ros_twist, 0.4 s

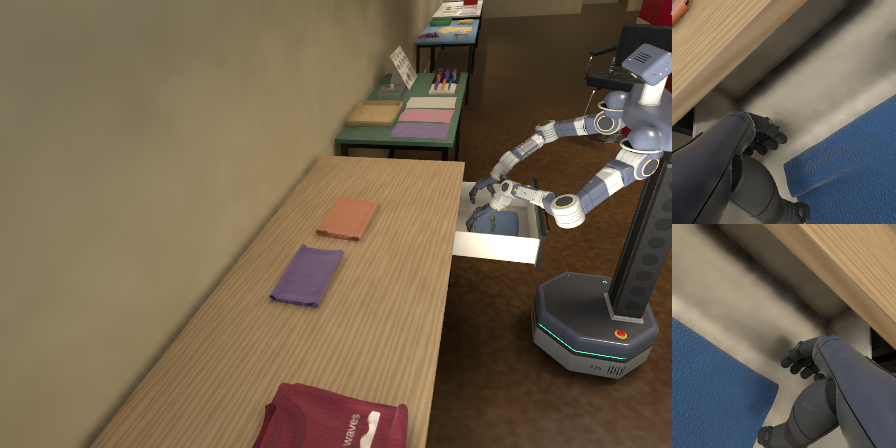R 562 -123 711, -9 0 -100, 100 0 -9, 74, tips 15 2 124, 21 91 125, 4 91 125, -12 92 122, -27 90 109. L 561 130 712, -9 0 -100, -100 -1 9, 74, tips 15 -2 124, 21 -92 125, 4 -92 125, -13 -92 122, -27 -94 108. Base. Camera 607 1803 1801, 30 -79 -54, -95 -30 -9

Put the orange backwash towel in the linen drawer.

right_twist: {linear: {x: 0.006, y: 0.001, z: 0.176}, angular: {x: -0.01, y: -0.15, z: 0.00}}
right_gripper: {position: 0.074}
right_thumb: {thumb_x: 0.000, thumb_y: 0.000, thumb_z: 0.000}
right_index: {index_x: 0.000, index_y: 0.000, index_z: 0.000}
right_middle: {middle_x: 0.000, middle_y: 0.000, middle_z: 0.000}
right_ring: {ring_x: 0.000, ring_y: 0.000, ring_z: 0.000}
right_little: {little_x: 0.000, little_y: 0.000, little_z: 0.000}
left_twist: {linear: {x: 0.003, y: -0.002, z: 0.177}, angular: {x: 0.00, y: -0.15, z: 0.00}}
left_gripper: {position: 0.074}
left_thumb: {thumb_x: 0.000, thumb_y: 0.000, thumb_z: 0.000}
left_index: {index_x: 0.000, index_y: 0.000, index_z: 0.000}
left_middle: {middle_x: 0.000, middle_y: 0.000, middle_z: 0.000}
left_ring: {ring_x: 0.000, ring_y: 0.000, ring_z: 0.000}
left_little: {little_x: 0.000, little_y: 0.000, little_z: 0.000}
cmd_vel: {linear: {x: 0.000, y: 0.000}, angular: {z: 0.000}}
